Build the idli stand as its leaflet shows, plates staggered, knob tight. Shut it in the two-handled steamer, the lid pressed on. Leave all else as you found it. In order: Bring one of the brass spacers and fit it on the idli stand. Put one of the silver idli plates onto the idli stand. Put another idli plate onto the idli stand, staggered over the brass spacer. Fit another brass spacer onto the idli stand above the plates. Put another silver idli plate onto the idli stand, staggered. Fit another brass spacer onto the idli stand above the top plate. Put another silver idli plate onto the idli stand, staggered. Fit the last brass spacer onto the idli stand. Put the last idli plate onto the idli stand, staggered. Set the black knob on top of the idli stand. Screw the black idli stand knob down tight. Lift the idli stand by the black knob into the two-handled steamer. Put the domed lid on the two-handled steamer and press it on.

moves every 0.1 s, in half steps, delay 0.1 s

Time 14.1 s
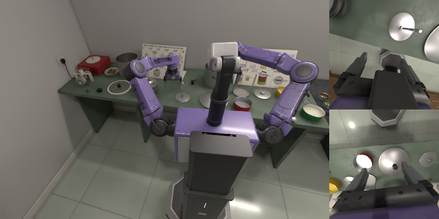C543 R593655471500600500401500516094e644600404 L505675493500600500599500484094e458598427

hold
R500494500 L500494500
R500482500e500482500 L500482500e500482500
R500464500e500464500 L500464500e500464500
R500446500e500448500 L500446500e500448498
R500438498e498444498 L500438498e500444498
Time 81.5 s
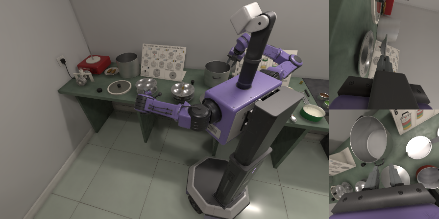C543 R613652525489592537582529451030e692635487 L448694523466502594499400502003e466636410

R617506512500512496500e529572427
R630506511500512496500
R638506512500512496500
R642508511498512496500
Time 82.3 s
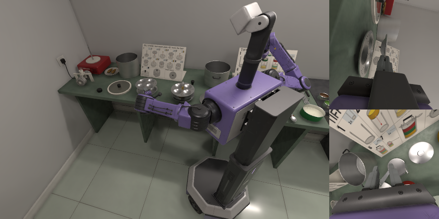C543 R656654529495592538576528442030e700657460 L448694523466502594499400502003e466636410

R644516507501512494500
R644518507501512492500
R644520507499512492500
R642522505499512492500
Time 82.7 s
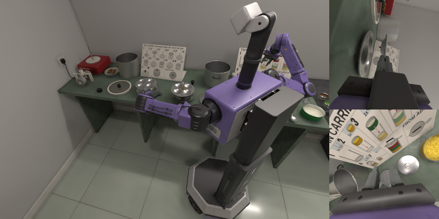C543 R680657531500592539573526437030e701660449 L448694523466502594499400502003e466636410

R642524505499512492500
R642526507501512490500
R642530507501512490500
R642532507501510488500
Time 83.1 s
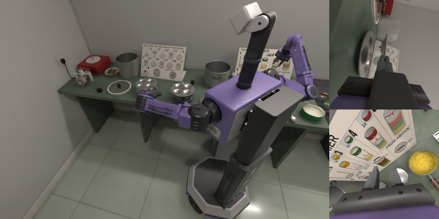C543 R704661532507592538570523432030e701660444 L448694523466502594499400502003e466636410

R640534506501510488500
R640538508501512488500
R638542508501512488500
R638546510500512486500
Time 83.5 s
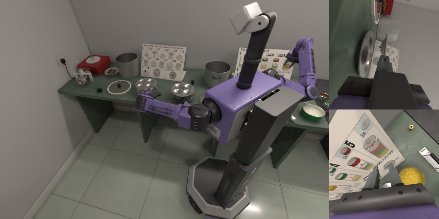C543 R727666534514591539566520428030e700660443 L448694523466502594499400502003e466636410

R636550510500512484500
R633554514500512482500
R631560513502514482500
R629566515502514480500
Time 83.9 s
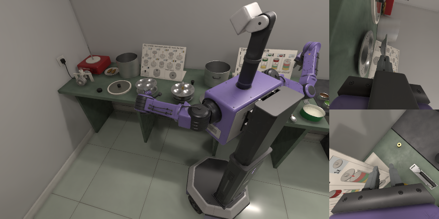C543 R750675536524590537563515424030e700661448 L448694523466502594499400502003e466636410

R625572517503516476500
R617580518501516472500
R607588519502518470500
R583590514502518468500
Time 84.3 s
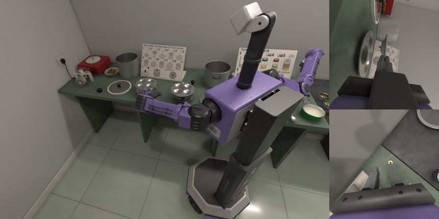C543 R771687539538585536557509418030e699662456 L448694523466502594499400502003e466636410

R559582511502516468500
R534556506501512476500
R516528502500506486500e487518511
hold
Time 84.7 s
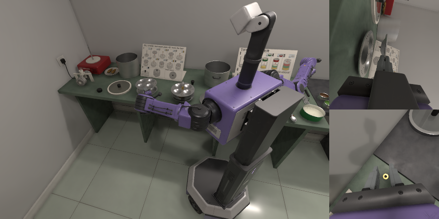C543 R780699541553578533551501414030e696666461 L448694523466502594499400502003e466636410

R500502498
hold
R498500500
R490500497495500505500
R483500494492500513500
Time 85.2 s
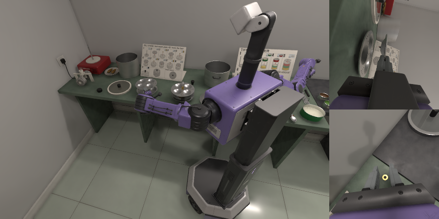C543 R781700541555577532550500413030e695667461 L448694523466502594499400502003e466636410

R477498493490500519500
R477500493490500519500
R483498494492500513500
R490500497
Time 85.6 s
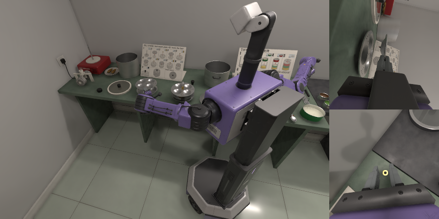C543 R777700540548583528550500413030e696664462 L448694523466502594499400502003e466636410

hold
hold
hold
R500518500 L516468498502510500500
R500536500 L535440494502522500500
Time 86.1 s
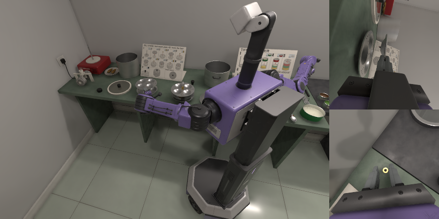C543 R776700540546585526550500413030e696663462 L448694523466502594499400502003e466636410

R500550498 L564424483502534500500
R502550498 L590432470502540500500
R502544498 L607440460502544500500e477464435
R500530500 L614444453502548500500
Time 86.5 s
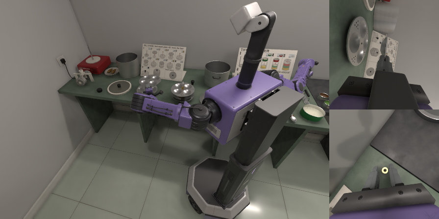C543 R776707540546585526550500413030e695665463 L457684521481502598500400502003e462628403

R498518500 L614440453502548500500
R498506500500500500470 L612436453502548500500
L614438455502548498500
L618446458502548498500
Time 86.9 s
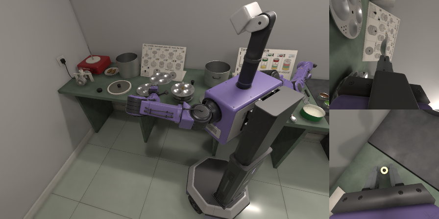C543 R776711540546585526550500413026e694666464 L476674513509501600500400501003e460623393

L624464458502548498500
R500494500500498500500 L624480458502548500500
R498466500498494502500 L613502461502544500500
R492432499498490504500 L595512465502536500500
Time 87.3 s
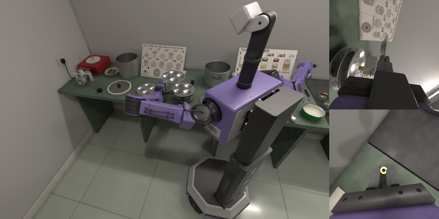C543 R776711540546585526550500414017e694666464 L497667506536501593500400501003e460618389

R482396500495486505500 L559514477502524498500e502502514
R468378498493482507500 L528508487e500504504
R448374498491478507500 L507502495e500504502
R430378498491478509500 Le498504498
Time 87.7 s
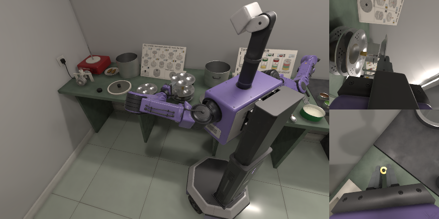C543 R774697540542587528556499417017e698662461 L509669502551500586500400500003e460617392

R414392496491478509500
R400404494491478509500 L500500500
R386418495493478507500
R376430493493478507500
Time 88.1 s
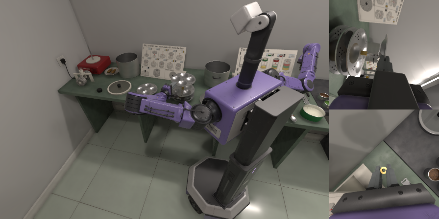C543 R760678539534590528567498426017e701656455 L509669501552500586500400500003e460618392

R370442491493480507500
R368450489493482507500
R366456488495484505500
R362462488495484505500
